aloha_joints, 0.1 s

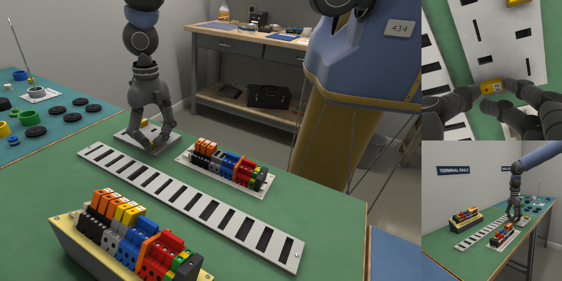R joints 3 111 -25 117 -58 11 -29, 482 -676 43, 3 6 -100, -81 59 1, 13, tips 0 -27 177, 15 24 179, -15 -6 164. Torso joints 630. Camera 983 -429 418, -81 -15 -56, -21 98 5
[0.056, 1.932, -0.445, 2.045, -1.016, 0.194, -0.507, 0.08, 0.000, -0.027, 0.177, 0.015, 0.024, 0.179, -0.015, -0.006, 0.164, 0.630]

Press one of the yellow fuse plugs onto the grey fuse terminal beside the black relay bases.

[0.056, 1.932, -0.445, 2.045, -1.016, 0.194, -0.507, 0.00, 0.000, -0.021, 0.175, 0.015, 0.015, 0.176, -0.015, -0.006, 0.164, 0.630]
